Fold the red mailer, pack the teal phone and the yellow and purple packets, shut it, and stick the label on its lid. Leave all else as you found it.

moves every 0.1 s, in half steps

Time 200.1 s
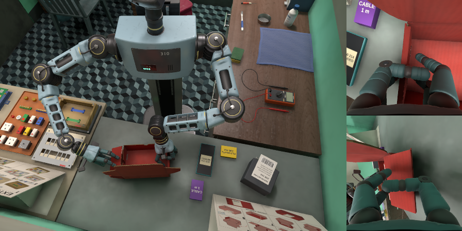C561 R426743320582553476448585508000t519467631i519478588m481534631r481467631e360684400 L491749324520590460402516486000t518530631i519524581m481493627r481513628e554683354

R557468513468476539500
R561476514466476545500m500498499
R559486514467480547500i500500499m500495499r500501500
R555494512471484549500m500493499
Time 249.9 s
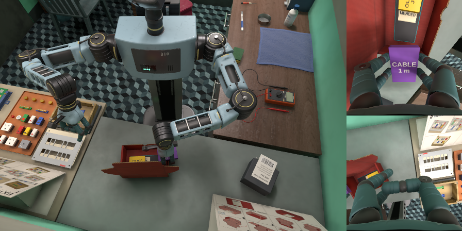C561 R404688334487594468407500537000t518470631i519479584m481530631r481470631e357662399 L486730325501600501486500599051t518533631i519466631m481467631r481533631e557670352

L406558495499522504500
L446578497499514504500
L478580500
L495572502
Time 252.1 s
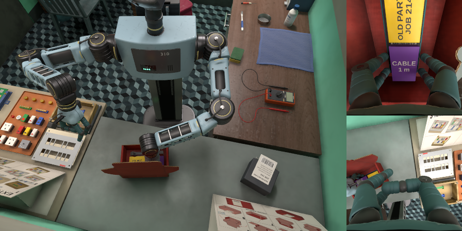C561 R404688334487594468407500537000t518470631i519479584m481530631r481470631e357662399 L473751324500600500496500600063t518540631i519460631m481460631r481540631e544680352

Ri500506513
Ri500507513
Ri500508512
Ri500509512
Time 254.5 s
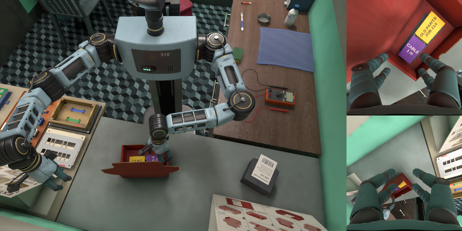C561 R405680288515599494425515564034t518475631i519525631m481525631r481475631e388655363 L481728324492598480431509572064t518540631i519460631m481460631r481540631e559671353

R592500533546562434500 L535496504479400522500
R596502551548562430500 L535498504480398520500
R596504557550564429500 L535498503480398520500
R595504561551564427500 L529500502481414516500
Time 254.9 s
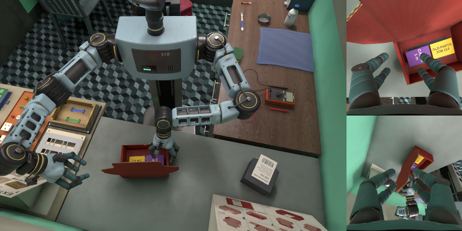C561 R422680295552585506461517590034t518475631i519525631m481525631r481475631e387662363 L487728324497594465402504520064t518540631i519460631m481460631r481540631e564673355

R596502564553562428500 L519498501488444510500
R583500559545552438500
R553498541531534458500 L503500503497492501500
L501500503
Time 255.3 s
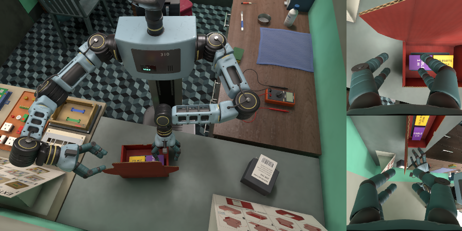C561 R436680303578562505492502600034t518475631i519525631m481525631r481475631e377675371 L489728323501592460400500496064t518540631i519460631m481460631r481540631e564675355

R510498508
hold
hold
hold
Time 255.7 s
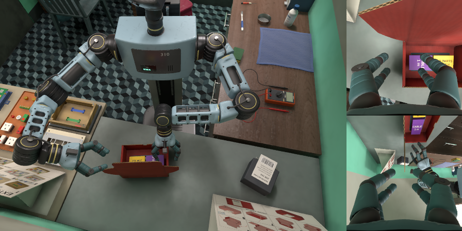C561 R437680304582557504497498600034t518475631i519525631m481525631r481475631e376677372 L489728323502591459400500496064t518540631i519460631m481460631r481540631e564675355

hold
R522514510492500499500 L501524503t500489500i500511500m500510500r500490500
R542528514485500499500 L499548502t500488500i500512500m500511500r500488500
R556540515 L499562502t500488500i500512500m500512500r500488500
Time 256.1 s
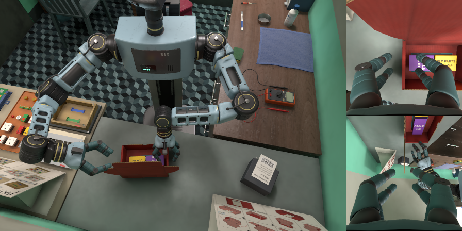C561 R441683305582557501497502600034t518475631i519525631m481525631r481475631e376678373 L489733323502591459400500496045t518530631i519469631m481468632r481531632e564676355

R559540509 L500560500t500499500i500504500m500505500r500496500
R560540505497500501500 L501556503t500496499i500507498m500507498r500493498
R556538504 L503552503t500495500i500505500m500506500r500494500
R542526503 L501536503t500497499i500504499m500504499r500496499
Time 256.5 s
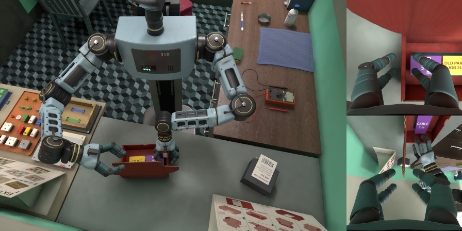C561 R451690306582557501497504600034t518475631i519525631m481525631r481475631e377682373 L489742323502591460400500496033t518524631i519476631m481476631r481524631e563681356

Lt500495499i500508498m500508498r500492498
Lt500499500i500502500m500502500r500498500
Lt500496500i500505499m500506499r500494499
Lt500500501i500499501m500500501r500500501
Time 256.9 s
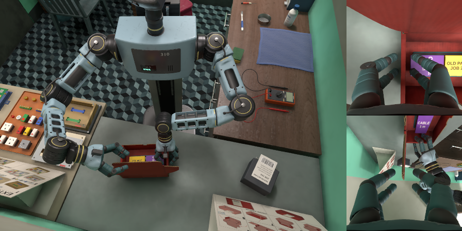C561 R452691306582557500497504600034t518475631i519525631m481525631r481475631e378683372 L489744324502591459400500496025t518521630i519480630m481481630r481519630e563682356

Li500498501m500497501r500503501
Rt500505500i500496500m500495500r500504500 Lt500491500i500509501m500508501r500492501
Lt500496499i500505499m500505499r500495499
Rt500505500i500496500m500495500r500504500 Lt500487495i500520492m500521492r500479492
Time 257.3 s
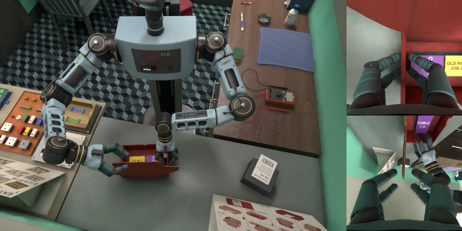C561 R452691306582557500497504600028t518478631i519523631m481522631r481477631e378683372 L489744323502591459400500496016t518516631i519484631m481484631r481516631e563682356

Rt500505500i500496500m500495500r500504500 Lt500496500i500504500m500504500r500496500
Rt500505500i500496500m500495500r500504500 Lt500499502i500496502m500496502r500502502
Rt500505500i500496500m500495500r500504500 Lt500498500i500507498m500508497r500492497
Rt500505500i500496500m500495500r500504500 Lt500486492i500524487m500525486r500475486
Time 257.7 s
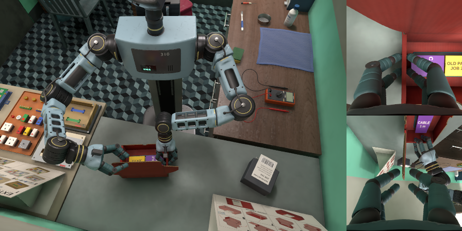C561 R452691306582557500497504600016t518485631i519518631m481516631r481482631e378683372 L489744323502591459400500496007t518511630i519489629m481489630r481511630e563682356

Rt500505500i500496500m500495500r500504500 Lt500474484i500539473m500539472r500461472
R503498503t500505500i500496500m500495500r500504500 Lt500477486i500535475m500536474r500463473
Rt500505500i500496500m500495500r500504500 Lt500477487i500535475m500536474r500463473
Rt500505500i500496500m500495500r500504500
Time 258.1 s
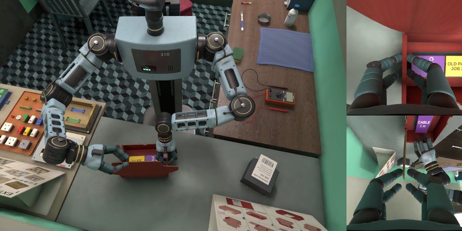C561 R452691306582557500497504600006t518491631i519513631m481510631r481487631e378683372 L489744323502591460400500496003t518510629i519491629m481491629r481510629e563682356

Rt500505500i500496500m500495500r500504500
Rt500504500i500496500m500495500r500504500
Rt500501500i500496500r500504500
Ri500501500r500504500
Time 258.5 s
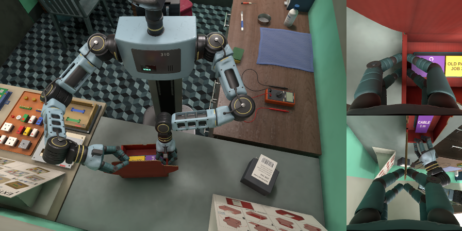C561 R452691306582557500497504600000t518494632i519511631m481506631r481491631e378683372 L489744323502591460400500496003t518510629i519491629m481491629r481510629e563682356

Rr500504500
Rr500505500
Rt500512494i500482492m500483491r500515492 Lt500478488i500534476m500535475r500464474
Rt500522486i500467480m500469478r500530479
Rt500528480i500459468m500460465r500538467
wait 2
